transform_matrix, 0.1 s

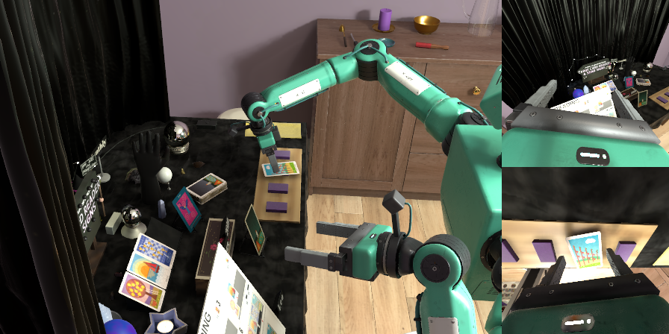R 581 -469 806, -28 -6 -96, 22 -98 0, 81. L 492 337 1215, 90 -38 -22, -43 -86 -28, 110. Base. Camera 532 1035 1857, 6 -81 -58, -100 -8 0
right matrix: 0.934 0.221 -0.281 0.581 0.212 -0.975 -0.062 -0.469 -0.287 -0.002 -0.958 0.806; gripper: 0.081
left matrix: 0.080 -0.429 0.900 0.492 -0.348 -0.858 -0.379 0.337 0.934 -0.283 -0.218 1.215; gripper: 0.110
base: 0.000 0.000 0.000

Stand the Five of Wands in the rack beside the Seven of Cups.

right matrix: 0.934 0.221 -0.280 0.581 0.212 -0.975 -0.062 -0.470 -0.287 -0.002 -0.958 0.802
left matrix: 0.079 -0.429 0.900 0.492 -0.348 -0.858 -0.379 0.337 0.934 -0.284 -0.217 1.215
